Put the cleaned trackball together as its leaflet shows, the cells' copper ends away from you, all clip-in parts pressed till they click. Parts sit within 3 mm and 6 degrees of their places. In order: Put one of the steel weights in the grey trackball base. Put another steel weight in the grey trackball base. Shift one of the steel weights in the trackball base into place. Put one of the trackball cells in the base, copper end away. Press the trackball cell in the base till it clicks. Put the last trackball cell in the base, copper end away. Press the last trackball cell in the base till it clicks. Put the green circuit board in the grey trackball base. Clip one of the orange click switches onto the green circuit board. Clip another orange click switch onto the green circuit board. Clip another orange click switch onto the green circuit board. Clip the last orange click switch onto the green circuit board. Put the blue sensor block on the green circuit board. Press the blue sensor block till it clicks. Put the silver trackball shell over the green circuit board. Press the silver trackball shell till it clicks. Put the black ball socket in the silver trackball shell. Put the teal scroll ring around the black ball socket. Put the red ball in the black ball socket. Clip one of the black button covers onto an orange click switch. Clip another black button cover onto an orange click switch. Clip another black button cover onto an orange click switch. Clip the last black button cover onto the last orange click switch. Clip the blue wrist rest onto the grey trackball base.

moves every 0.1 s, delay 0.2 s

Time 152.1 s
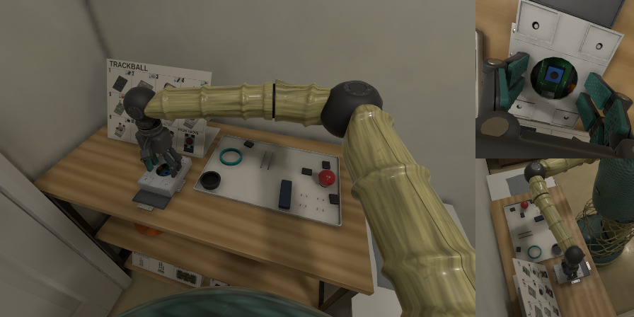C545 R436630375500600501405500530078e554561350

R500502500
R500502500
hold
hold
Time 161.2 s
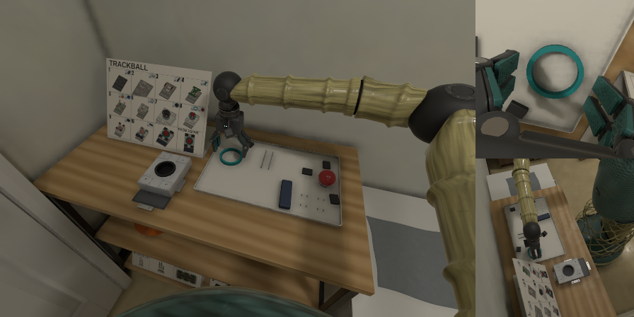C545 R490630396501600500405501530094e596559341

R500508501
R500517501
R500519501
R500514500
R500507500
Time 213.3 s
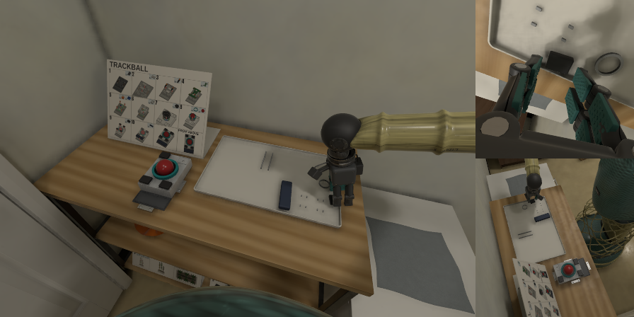C545 R572634349530595496513500599044e652540291

hold
R500500500500500500481
hold
hold
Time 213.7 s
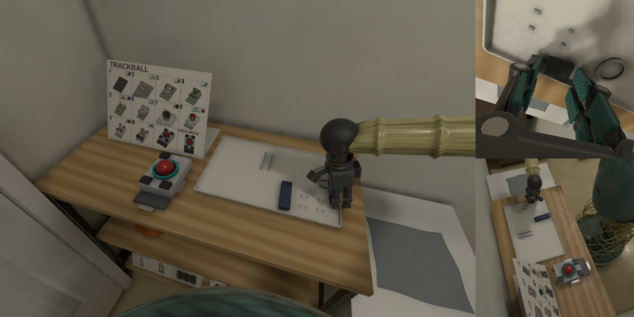C545 R572635348530595496513500599044e652540292

hold
hold
hold
R497492501
R492484502500499500500
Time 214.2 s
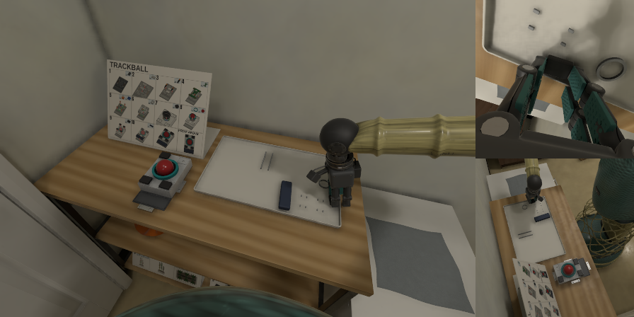C545 R572635349530595496513500599033e652540292

R478480506500498500500
R464481511500496499500e477488525
R455486515500491499500
R450492515500487500500
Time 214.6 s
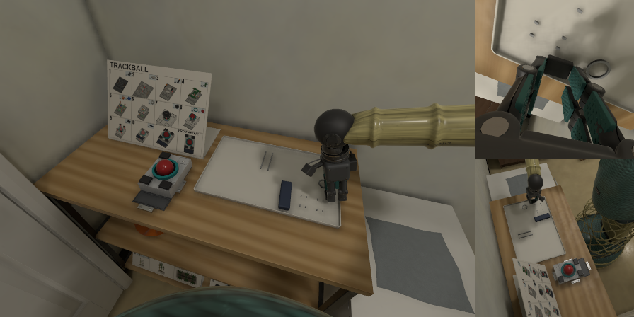C545 R566629351530595497511499599033e649536294

R451496514500484500500
R452497515500482501500e467498530
R453497515500481501500e468501528
R453497515500482500500e467500527
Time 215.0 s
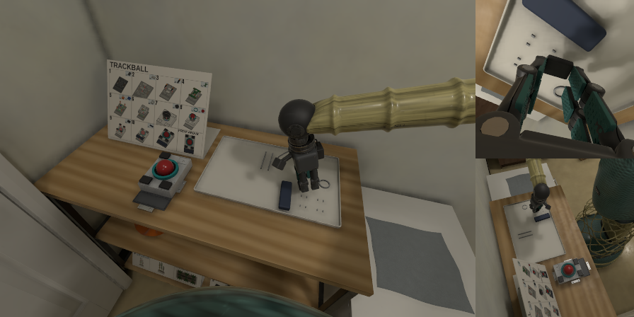C545 R545625357531595503490500600033e634532309

R453496514500482500500
R453497514500481501500
R453497514501481501500
R454497514501482500500
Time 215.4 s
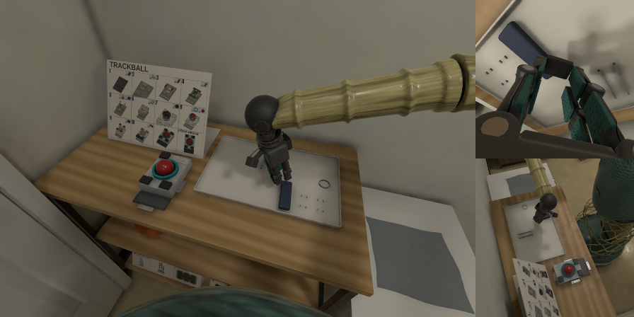C545 R522624364528595511460501592033e616532323

R453497514500482500500e465504520
R453497515500482501500
R454497515500481501500
R454496514501481501500
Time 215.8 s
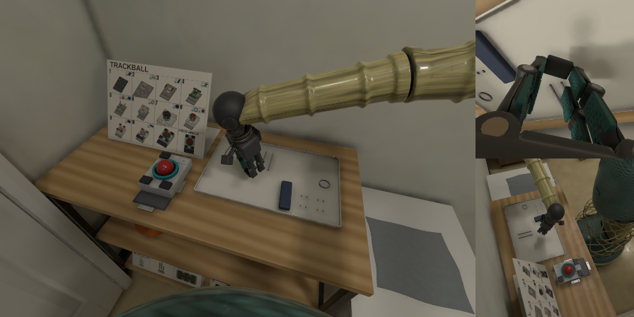C545 R502623371524595518437501578033e600533332

R453497514501482500500
R454497514501482500500e467506513
R454497514500482501500
R453497515500482501500
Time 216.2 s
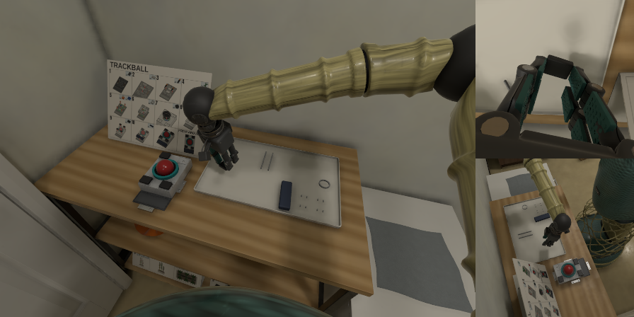C545 R485621376519595524421501561033e589533337

R452497515501483500500
R450497515501485500500
R456500513501489501500
R464503512500493501500
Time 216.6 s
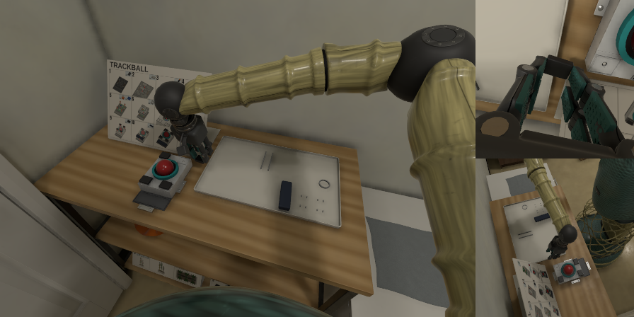C545 R464620383513595527408501539033e574536342

R477506508
R488508504
R496505502e497507502
R500501501
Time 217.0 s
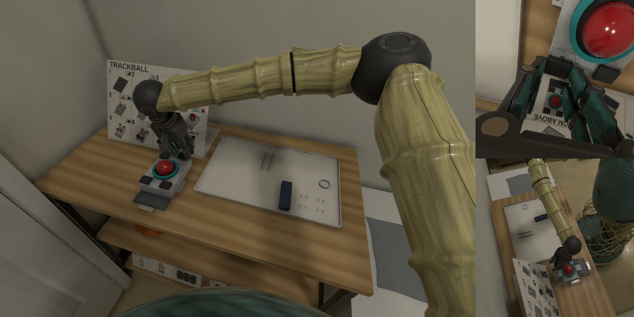C545 R451622387510596528405501530033e560539345

hold
hold
hold
hold
hold
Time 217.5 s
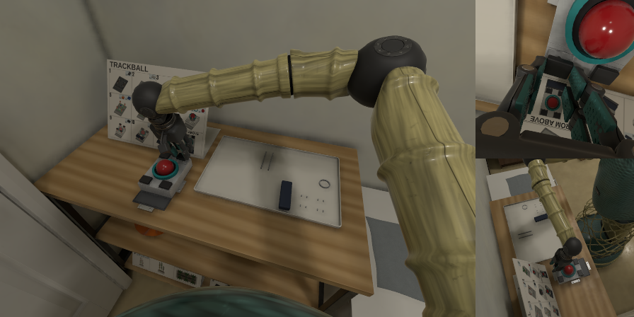C545 R450623387510595528405501530033e559540345

R501500500
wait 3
R500506501
R501511501
R501512501
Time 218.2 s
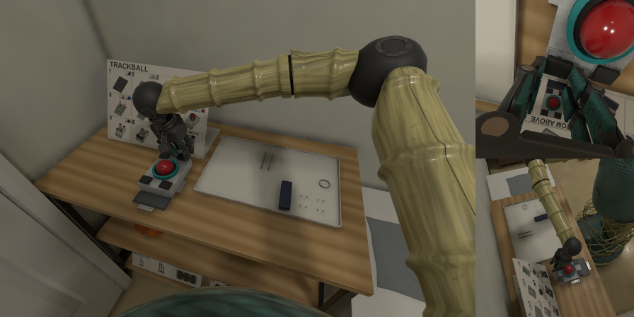C545 R450623387510595528405501530033e559540345

R500510500
R499511500
R499515500
R500515500500499500500
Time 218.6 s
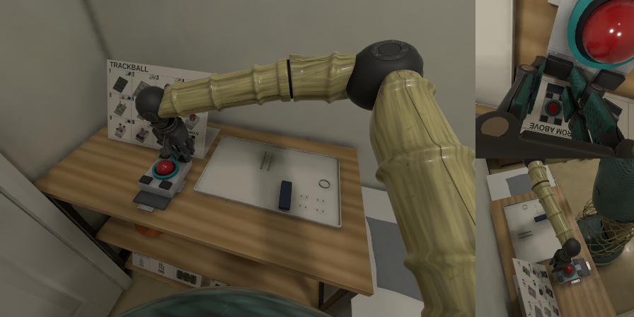C545 R450626388510595528405501531033e559542346

R500513500
R500508500
R500504500
R500503500
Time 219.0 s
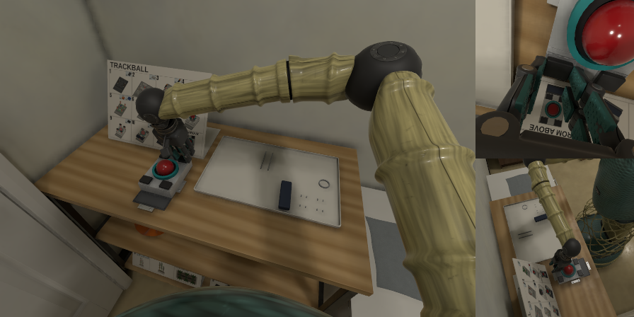C545 R450627388509595529405500531033e559542346

hold
hold
R500499500500500500500
R500496500
R500496500496500501500
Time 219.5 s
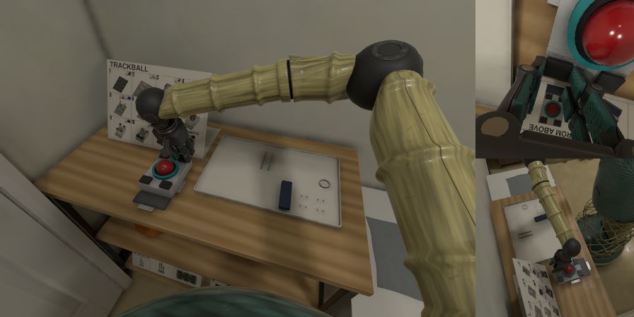C545 R451626388509595529405500530033e559542346

R499498500493500501500
R500503501495500501500
R500506501498500500500
R500507500
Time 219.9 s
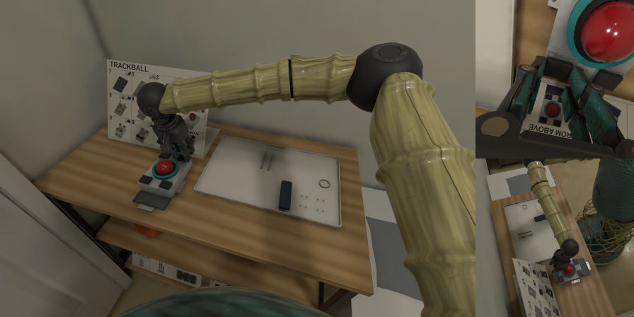C545 R450626388508597523405501530033e560543346

R500509500
R501512500
R501513500
R501513500
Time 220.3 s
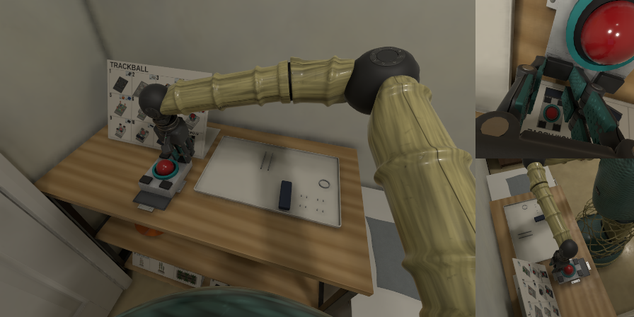C545 R450627388508597522405501530033e560545347

R501512500
R501508500
R501504500
R501503500
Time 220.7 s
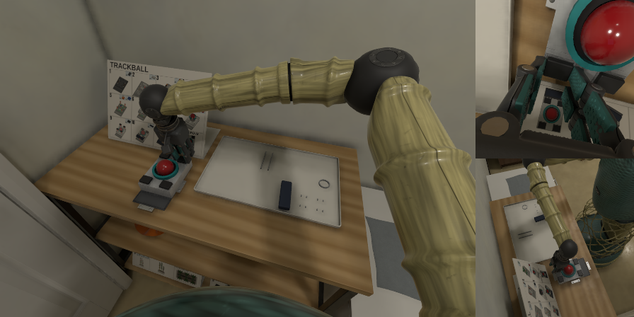C545 R450627388508597522405501530033e560545347

hold
hold
R500500500500500500500
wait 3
R500500500500500500510
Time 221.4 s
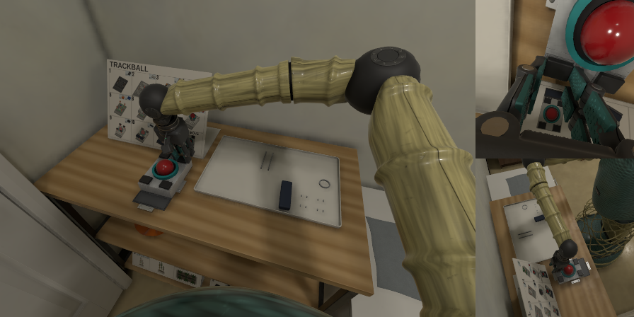C545 R450627388507597522405500530033e560545346

R500500500500500500505
hold
hold
R500497500500500499500
R501491500
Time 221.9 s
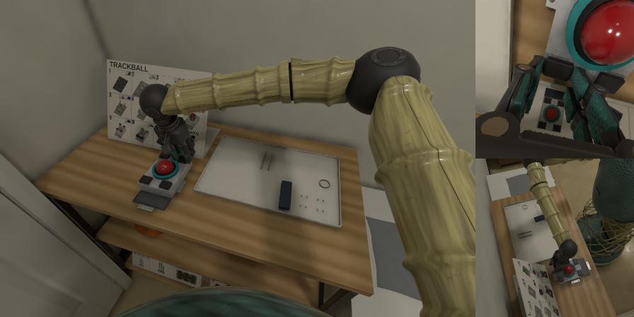C545 R450627388507597522405500530038e560545346

R505484498
R516480493500501500500
R528481489500504501496
R537488486499510502500
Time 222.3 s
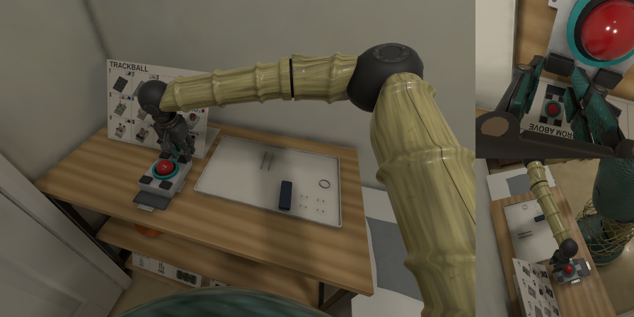C545 R452623387508597522405501531038e563541345

R539494485498516502500
R536498485498518502500
R532499486498518502500
R531500487498518503500
